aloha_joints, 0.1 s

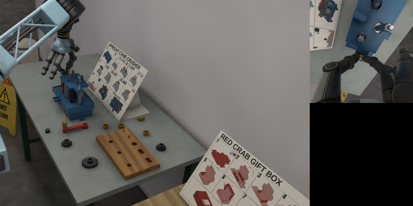R joints -26 68 49 67 -51 65 -124, 605 649 187, 0 0 -100, -94 -35 0, 8, tips 0 -19 174, 30 110 169, 0 13 176, -30 111 168. Torso joints 596. Base. Camera 86 -879 973, 51 69 -52, 83 -54 10
[-0.457, 1.193, 0.856, 1.178, -0.887, 1.135, -2.166, 0.05, 0.000, -0.019, 0.174, 0.030, 0.110, 0.169, 0.000, 0.013, 0.176, -0.030, 0.111, 0.168, 0.596, 0.000, 0.000, 0.000]

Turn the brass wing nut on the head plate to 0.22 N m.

[-0.470, 1.179, 0.817, 1.175, -0.849, 1.117, -1.964, 0.00, 0.000, -0.001, 0.166, 0.030, 0.104, 0.172, 0.000, -0.017, 0.161, -0.030, 0.104, 0.172, 0.596, 0.000, 0.000, 0.000]
